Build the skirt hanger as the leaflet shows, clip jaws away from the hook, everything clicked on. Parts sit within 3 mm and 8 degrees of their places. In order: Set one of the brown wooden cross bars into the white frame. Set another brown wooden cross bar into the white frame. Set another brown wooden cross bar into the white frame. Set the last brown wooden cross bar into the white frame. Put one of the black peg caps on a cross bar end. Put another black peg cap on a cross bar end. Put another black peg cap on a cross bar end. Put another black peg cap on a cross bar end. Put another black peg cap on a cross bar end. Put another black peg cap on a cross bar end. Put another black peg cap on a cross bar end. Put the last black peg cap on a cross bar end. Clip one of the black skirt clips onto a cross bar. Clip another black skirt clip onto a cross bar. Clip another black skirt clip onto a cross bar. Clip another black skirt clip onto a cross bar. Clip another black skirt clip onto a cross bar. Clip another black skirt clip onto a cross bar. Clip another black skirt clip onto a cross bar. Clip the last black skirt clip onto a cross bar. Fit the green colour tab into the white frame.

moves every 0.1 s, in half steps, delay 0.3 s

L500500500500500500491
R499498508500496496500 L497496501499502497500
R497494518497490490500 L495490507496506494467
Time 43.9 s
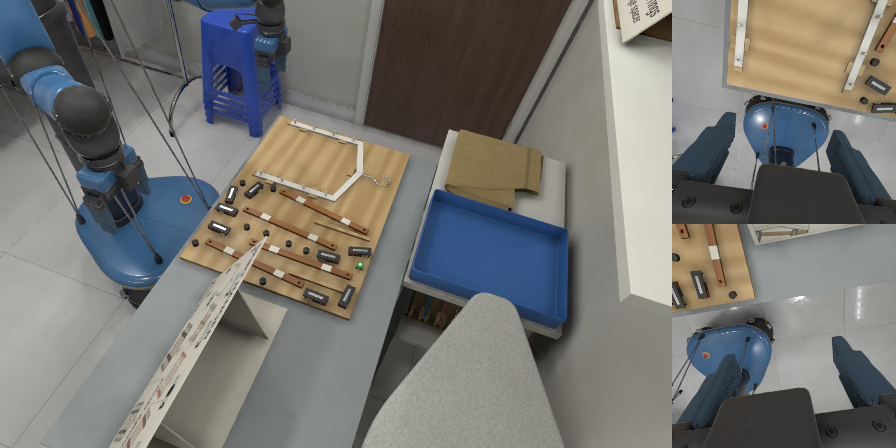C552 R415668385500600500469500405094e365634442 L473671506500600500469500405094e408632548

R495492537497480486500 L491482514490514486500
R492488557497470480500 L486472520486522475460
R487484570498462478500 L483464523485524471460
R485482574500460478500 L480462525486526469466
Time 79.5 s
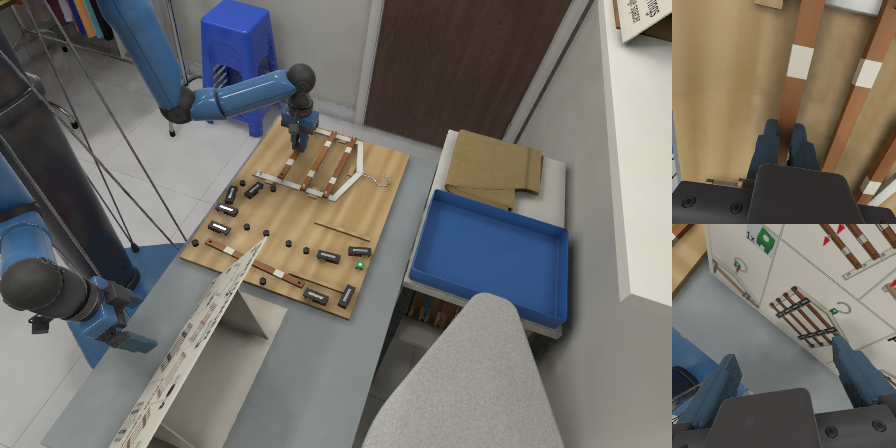C552 R427698340540590517549494413094e357679386 L492719493500600500594500467015e415678482

hold
hold
hold
L500508500
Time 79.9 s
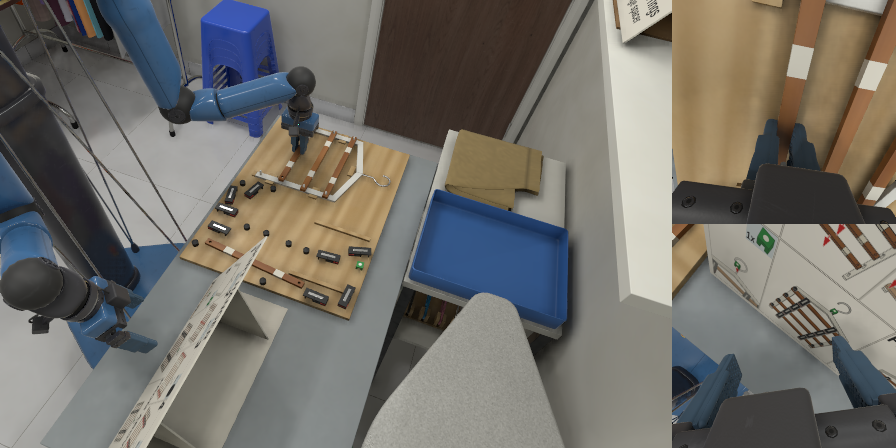C552 R428698341540590517550494413094e357679386 L492722493500600500594500467015e415678482

L500514500
L500512500
L500508500500500500511
hold
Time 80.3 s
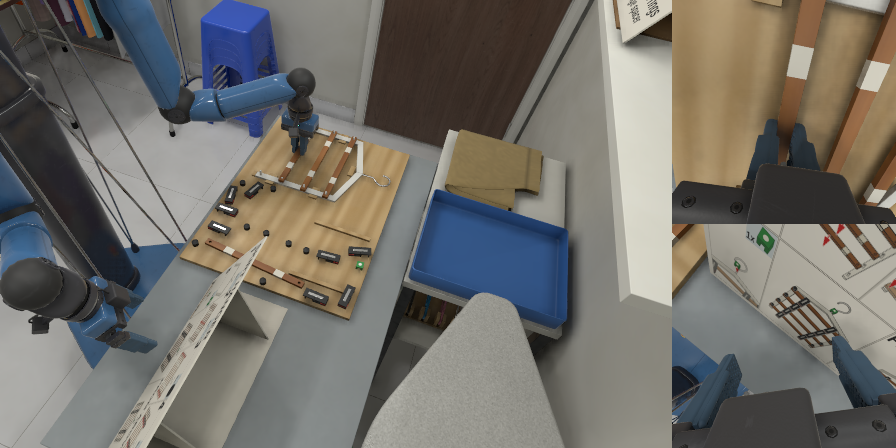C552 R427698340540590517549494413094e357679386 L492723493500600500594500467015e415679482

hold
hold
hold
hold
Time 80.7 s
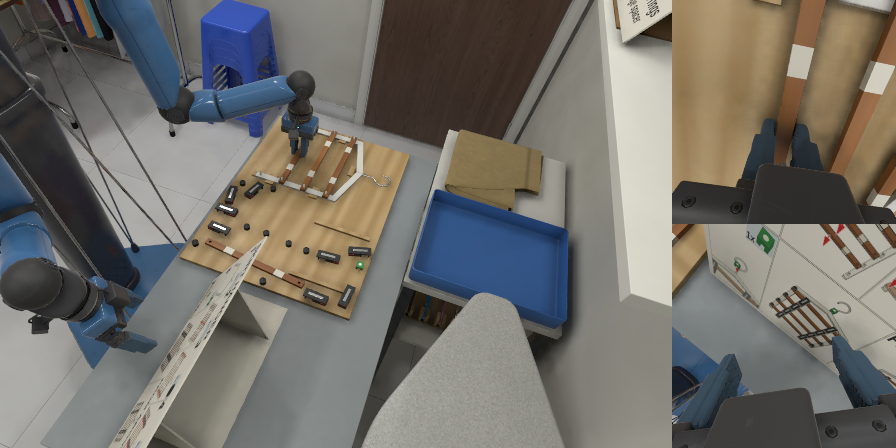C552 R427698340540590517549494413094e357679386 L492724493500600500594500467026e414679482

L498484499
L498468495500502500500
L497460480500510500500
L491460460500520500500
L484474434500532500500
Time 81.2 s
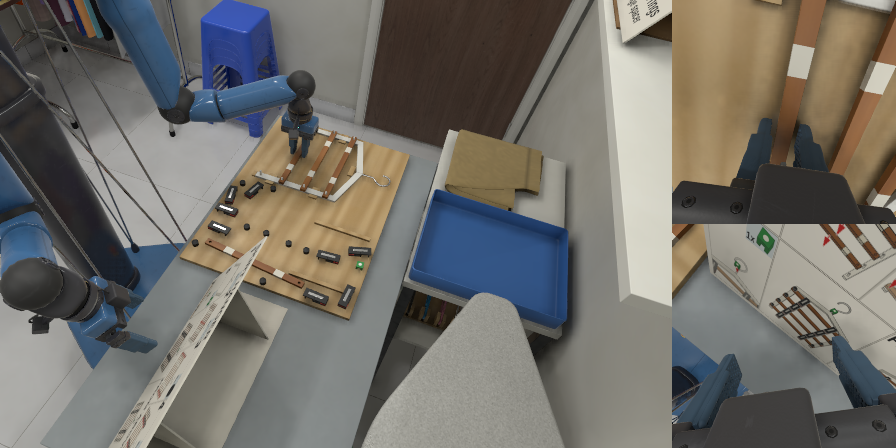C552 R428698341540590517549494413094e357679386 L492723493500600500594500467026e414679482

L480492411500542500500
L478502400500548500500
L477502397500550500500
L477502397500552500500
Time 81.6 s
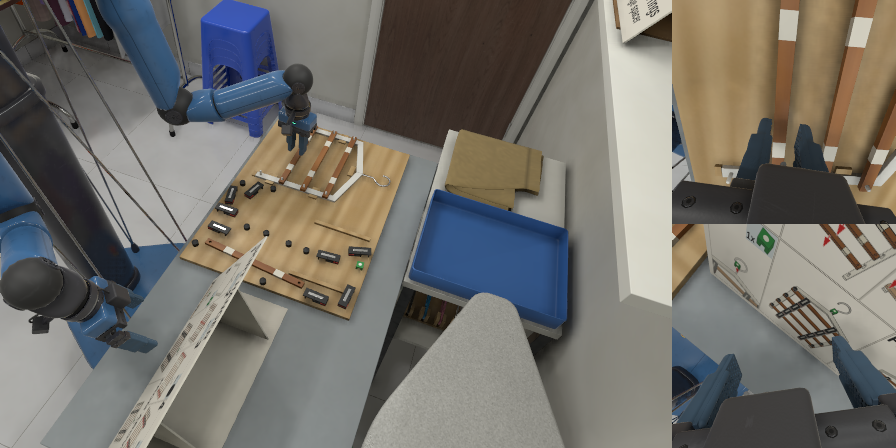C552 R428698341540590517549494413094e357679386 L490715485500600500589500454026e413679480

L477502397497552501500
L477502395497552501500
L477502395500550500500
L477502395500550500500
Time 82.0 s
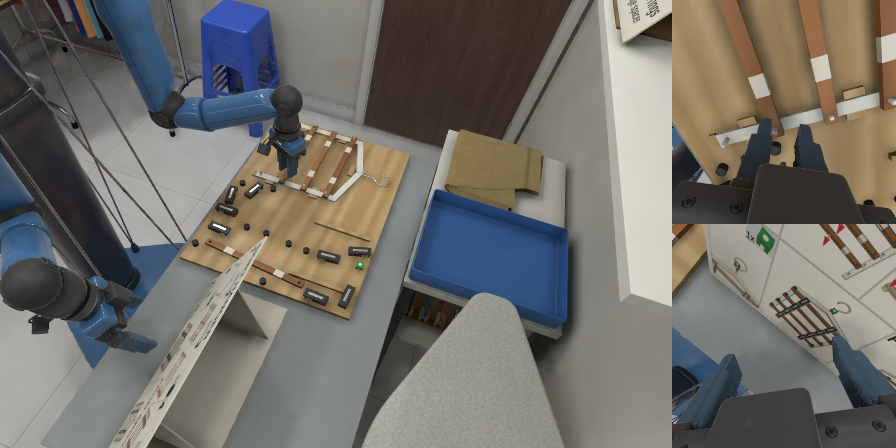C552 R427698340540590517549494413094e357679386 L485716462501600501565500424026e410679477

L477502395497552501500
L477502395497552501500
L478502393498550499500
L478502393500550500500
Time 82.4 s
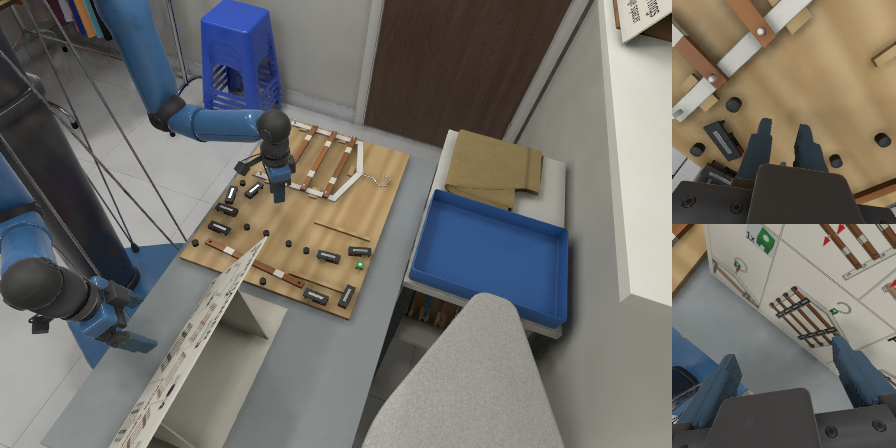C552 R428698341540590517549494413094e357679386 L480716439501600501531501405026e411679473

L477502395499552502500
L479502402497548501500
L482502412498542499500
L486500435500532500500
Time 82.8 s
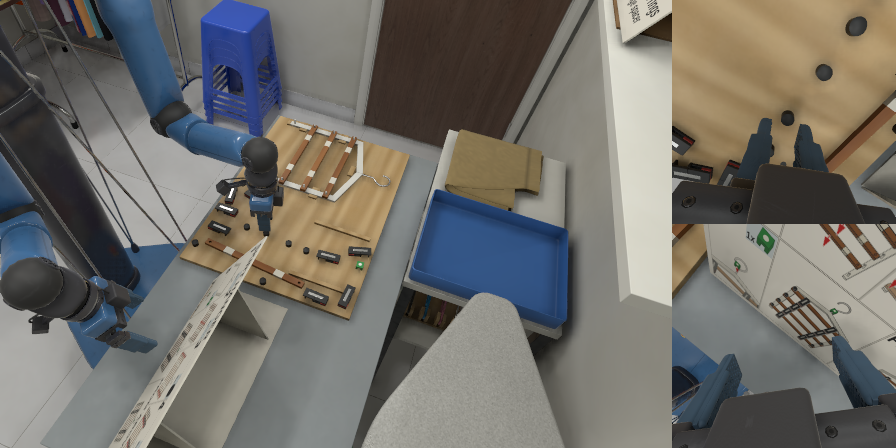C552 R428698341540590517549494413094e357679386 L475717416501600501492501400026e415677466

L491498460500520500500
L498500482
L500500496497502501500
hold
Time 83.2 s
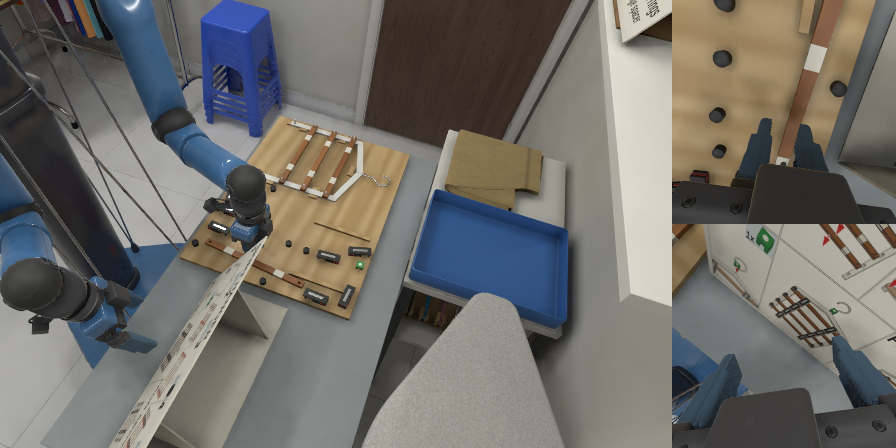C552 R428698340540590517549494413094e357679386 L471717398501600501462501408026e419675456

hold
L500518500
L502534501
L501540503
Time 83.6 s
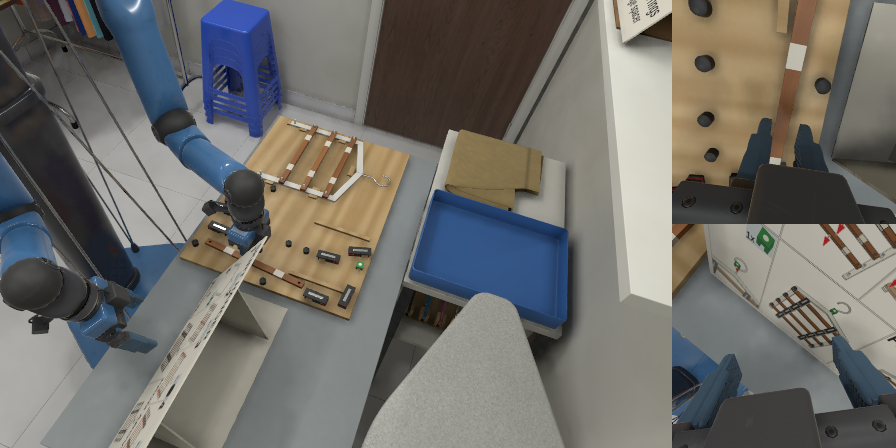C552 R428698341540590517549494413094e357679386 L470717395500600500458500409026e419674455

L499536502
L500522500
L500506500
hold
